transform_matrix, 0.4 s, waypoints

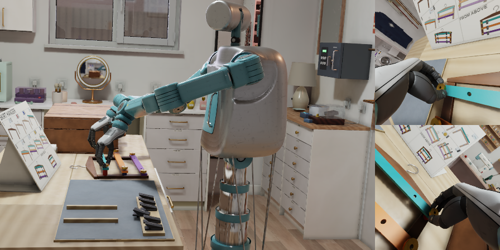R 566 -245 61, 0 0 -100, 98 21 -1, 16, tips 15 30 124, 24 60 125, 7 63 125. L 540 72 62, 1 1 -100, -66 -75 -1, 16, tips 16 -31 124, 24 -61 125, 6 -62 125. Base. Camera 559 2048 530, -16 -97 -15, -99 16 5
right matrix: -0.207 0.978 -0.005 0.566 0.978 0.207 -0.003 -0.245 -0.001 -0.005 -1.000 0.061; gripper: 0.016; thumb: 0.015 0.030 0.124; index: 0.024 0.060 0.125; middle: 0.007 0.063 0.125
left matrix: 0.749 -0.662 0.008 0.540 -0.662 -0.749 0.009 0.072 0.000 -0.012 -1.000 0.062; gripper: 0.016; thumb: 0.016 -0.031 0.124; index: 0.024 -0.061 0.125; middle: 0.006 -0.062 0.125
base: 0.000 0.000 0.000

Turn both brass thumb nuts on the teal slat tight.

right matrix: 0.564 0.826 0.002 0.566 0.826 -0.564 -0.001 -0.245 0.001 0.002 -1.000 0.061; gripper: 0.001; thumb: 0.017 0.047 0.118; index: 0.022 0.054 0.122; middle: 0.006 0.053 0.121
left matrix: 0.043 -0.999 0.004 0.539 -0.999 -0.043 0.009 0.072 -0.009 -0.004 -1.000 0.061; gripper: 0.001; thumb: 0.017 -0.048 0.119; index: 0.023 -0.055 0.122; middle: 0.006 -0.054 0.122
